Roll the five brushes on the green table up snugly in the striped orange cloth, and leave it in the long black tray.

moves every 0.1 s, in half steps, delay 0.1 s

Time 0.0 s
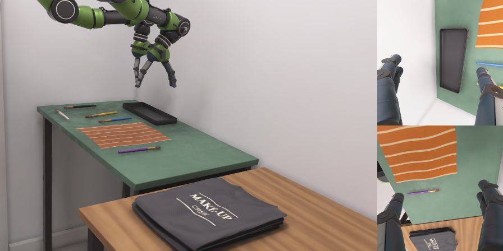C516 R474576639500600499586500550126t500425646i512574647m488574647e435492586 L464576701541588524424548455126t500575645i512426647m488426647e380516651

R496496493 L498498497
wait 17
R500498496503498498500t500501500i500499500m500499500 L496498498502502499500t500499500i500501500m500501500
R517506494514490492500t500509500i500491500m500491500 L489502490504514500500t500491500i500509500m500509500
R540516490526478485500t500512500i500488500m500488500 L479508480508528498500t500488500i500512500m500512500
R561526473538464477500t500511500i500489500m500489500 L467514468511546498500t500489500i500511500m500511500
R569530456543450474500t500510499i500490499m500490499 L456518461513558499500t500489500i500511500m500511500
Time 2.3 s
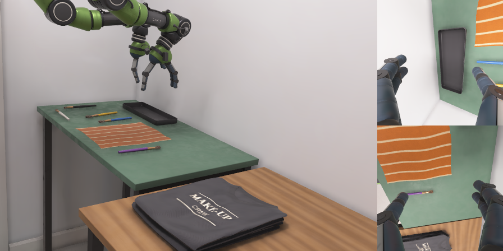C516 R480578638506599512580488559108t500436646i512562647m488562647e433502580 L462577699545587521419550468109t500564646i512438647m488438647e376520649

R558532426538436475500t500511500i500489500m500489500 L445518456515564502500t500489500i500511500m500511500
R541530401531428477500t500511500i500489500m500489500 L436520452516566504500t500489500i500511500m500511500
R520528378522422478500t500512500i500488500m500488500 L429520452519568508500t500489500i500511500m500511500
R507526365514420477500t500511497i500489496m500489496 L422520451518568510500t500489497i500511496m500511496
R492522355506420475500t500511492i500489491m500489491 L415516451517568513500t500489493i500511492m500511492
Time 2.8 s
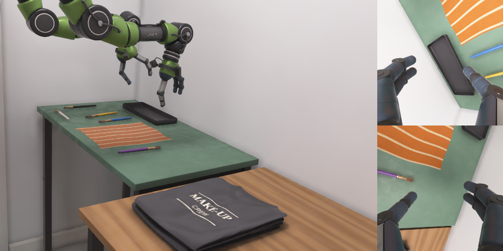C516 R489584622509593537544463582078t500452646i512547647m488547647e426519563 L451581690550586509413549510080t500549646i512452647m488452647e364529641

R483518351501420474500t500513485i500487484m500487484 L408514452516568516500t500488487i500513486m500513486
R471512347494422475500t500512487i500489488m500489488 L402514454516568519500t500488486i500512487m500512487
R465508344488424477500t500511492i500489493m500489493 L396514455515566521500t500489491i500511492m500511492
R457504344480428479500t500510497i500490498m500490498 L391512458517564525500t500489496i500510497m500510497
R451502345475434482500t500501498i500499499m500499499 L385508460516564527500t500499498i500500499m500500499
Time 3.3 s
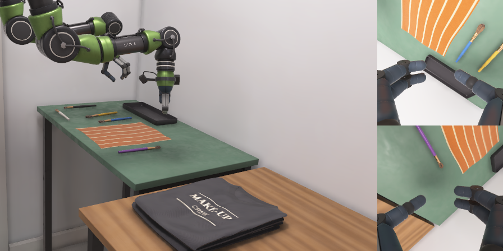C516 R484588586502593538481463591038t500472630i512527631m488527631e405536538 L428585679538592497427532560039t500529630i512473631m488473631e344538630

R446498348470438485500t500509495i500493497m500493497 L381506464518562529500t500492496i500506498m500506498
R442496348467442487500t500503499i500498499m500498499 L378504468517562532500t500497499i500502499m500502499
R438492351463446489500t500508497i500493498m500493498 L374502473516560535500t500491497i500507498m500507498
R439490355462450490500t500500502i500499501m500499501 L375500475514556536500t500499502i500502501m500502501
R442488369464458494500t500502500i500498500m500498500 L385498480513548534500t500497499i500503499m500503499
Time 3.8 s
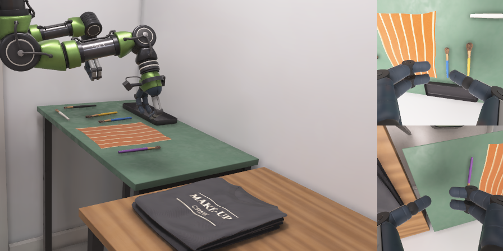C516 R472587554499599515441487580025t500479627i512521629m488521629e383540525 L402586673514599496457509590026t500521628i512479630m488479630e326540620

R451488392467466496500t500498502i500501501m500501501 L405498485512540528500t500502502i500499501m500499501
R468492431477478497500i500501501m500501501 L438498490507526519500
R484496465 L469498495i500499501m500499501
hold
L498500501
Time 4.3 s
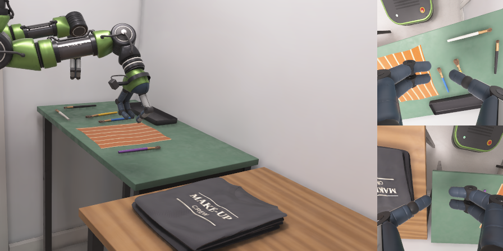C516 R466586539500600500429500570027t500477629i512522630m488522630e373540521 L389585671500600500473500596028t500523629i512478630m488478630e317540615

R498500501
hold
hold
L496498498
R495498499 L495498496
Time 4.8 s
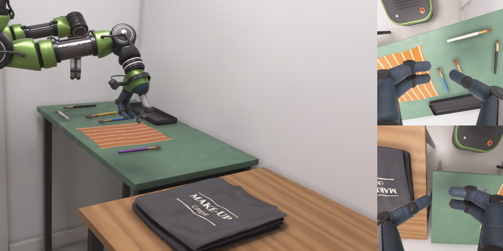C516 R466586539500600500429500570027t500477629i512522631m488522631e373540521 L389586671500600500473500596028t500523629i512478631m488478631e317540615

hold
hold
R497498499
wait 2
B503503501
B510511506
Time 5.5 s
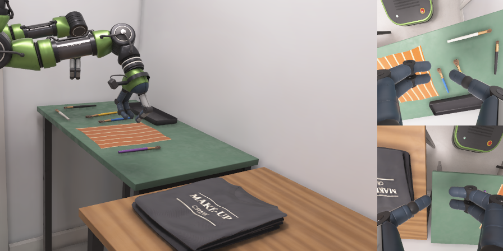C516 R465585539500600500429500570027t500477629i512522631m488522631e372540521 L389585671500600500473500596028t500523629i512478631m488478631e317540616

B520522511
L499504510500500500500 B530533517
L500506516 B536540520
B539544522
B538543522
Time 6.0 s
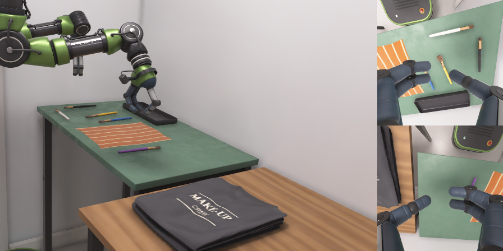C516 R471585570500600500425500566027t500477629i512522631m488522631e379540545 L386586697500600500467500595028t500523629i512478631m488478631e318540636

B534538520
B526529515
B516518509
hold
hold
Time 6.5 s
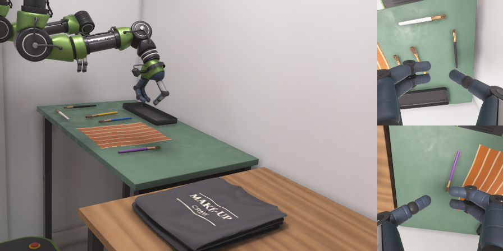C516 R473585594500600500422500562027t500477629i512522631m488522631e383540565 L383586717500600500463500593028t500523629i512478631m488478631e317540653

L500496491
hold
hold
hold
hold
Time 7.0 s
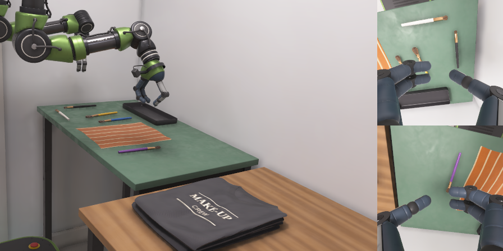C516 R474586592500600500422500562027t500477629i512522631m488522631e383540564 L383585715500600500463500593028t500523629i512478631m488478631e318540652

hold
hold
hold
hold
hold
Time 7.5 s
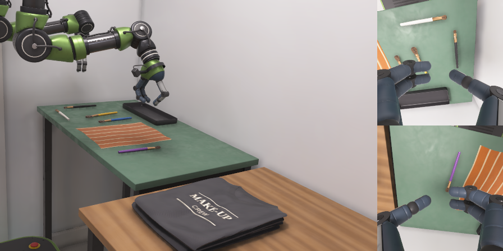C516 R473585593500600500422500562027t500477629i512522631m488522631e383540565 L383585716500600500463500593028t500523629i512478631m488478631e318540653

hold
E488498
E461495
E429492
E406489
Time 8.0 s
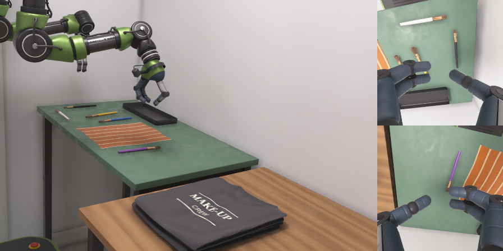C516 R473585593500600500422500562027t500477629i512522631m488522631e383540565 L383585716500600500463500593028t500523629i512478631m488478631e318540653

E403489
E422491
hold
hold
hold
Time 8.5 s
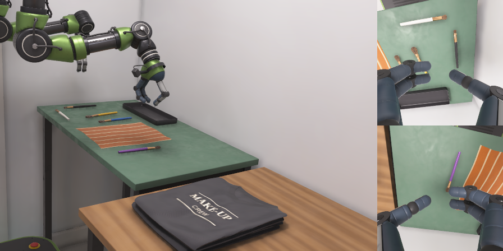C516 R474586593500600500422500562027t500477629i512522631m488522631e383540565 L383585716500600500463500593028t500523629i512478631m488478631e318540653

hold
hold
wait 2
L526504485500494500500
L558510468500488500500
L593518452500482500500
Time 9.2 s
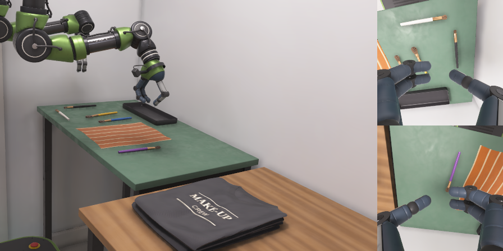C516 R473585593500600500422500562027t500477629i512522631m488522631e383540565 L385586715500600500462500592028t500523629i512478631m488478631e320540654

L610520442500478500500
L622522436500476500500
L626522434498474499500
L624522433498474499500
L620522435498474499500
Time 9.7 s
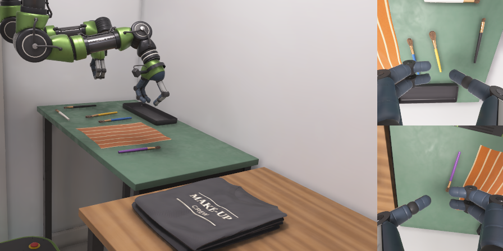C516 R474586593500600500422500562027t500477629i512522631m488522631e383540565 L407590704499600501449499586028t500523629i512478631m488478631e334540661

L607518443498478499500
L589514454498482499500
L554508471
L525504486
hold
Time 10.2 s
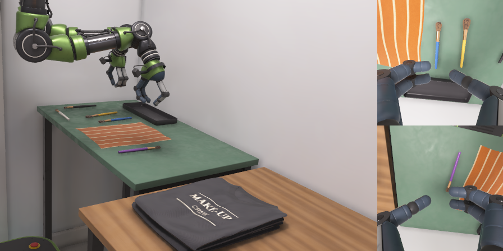C516 R474586593500600500422500562027t500477629i512522631m488522631e383540565 L429594693499600500436499577028t500523629i512478631m488478631e355536663

hold
hold
hold
hold
hold
L499500502
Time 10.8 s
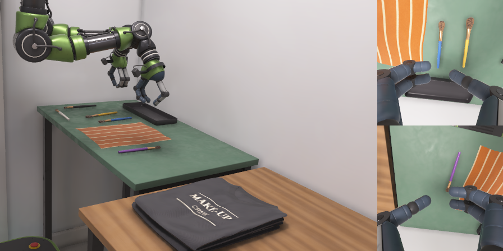C516 R474586593500600500422500562027t500477629i512522631m488522631e383540565 L429594692500600500436500577028t500523629i512478631m488478631e356535663

hold
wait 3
R498508499e502510501 L500508500e502508501
R498524499e502526501 L500524500e502524501
R497544500e500542500 L497544500e502542501
R497558500e500552500 L497558500e502550501
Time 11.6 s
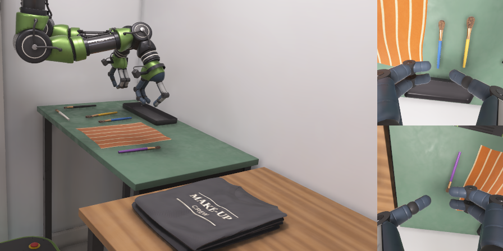C516 R474588593500600500422500562027t500477629i512522631m488522631e383543565 L430597692500600500436500577028t500523629i512478631m488478631e356538663

R497562500e500554500 L497562500e502554501
R498558499e500554500 L498558499e502554501
R498554499e500554500 L498554499e502554501
R498548499e502554501 L498548499e500554500
R497538500e502552501 L497538500e500552500
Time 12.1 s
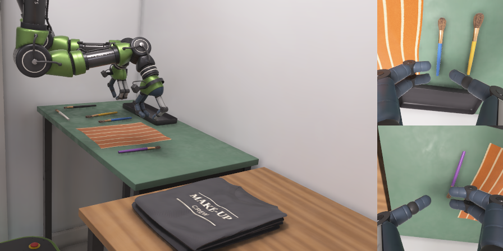C516 R474601593500600500422500562027t500477629i512522631m488522631e383555565 L430610692500600500436500577028t500523630i512478631m488478631e356550663

Re502536501 Le500534500
hold
hold
hold
L497526498500498500500
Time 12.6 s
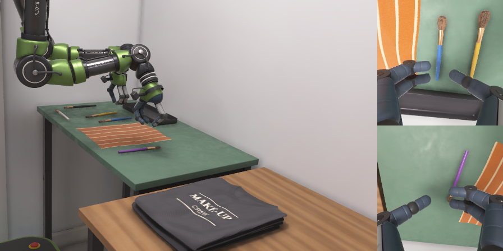C516 R473604593500600500422500562027t500477629i512522631m488522631e383559565 L430613693500600500436500577028t500523629i512478631m488478631e356554663

L498550496
R498500499 L498574496
L497578498
L497570498
L496554499501500498500
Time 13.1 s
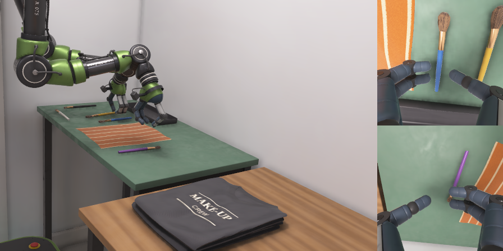C516 R474605593500600500422500562027t500477629i512522631m488522631e383559565 L429627692499600500435500576028t500523629i512478631m488478631e358554663

L497540500
L497530500
L498520499
hold
hold
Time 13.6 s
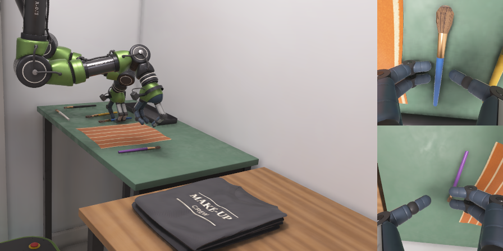C516 R473605593500600500422500562027t500477629i512522631m488522631e383559565 L429633692500600500435500576028t500523629i512478631m488478631e359553664

hold
Lt500496501i500504500m500504500
Li500505500m500505500
Lt500496501i500505500m500505500
Lt500496500i500505500m500505500
Lt500496500i500505500m500505500
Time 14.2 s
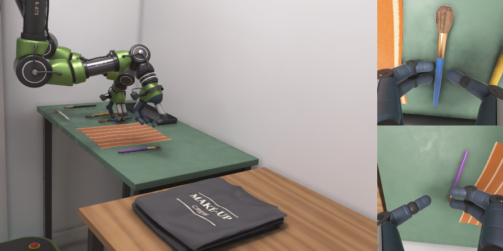C516 R473605593500600500422500562027t500477629i512522631m488522631e383559565 L429633692500600501435499576020t500519629i512482631m488482631e359553664

Lt500496501i500505500m500505500
Lt500496501i500505500m500505500
Lt500496501i500505500m500505500
Lt500498501i500505500m500505500
Lt500499499i500501499m500501499
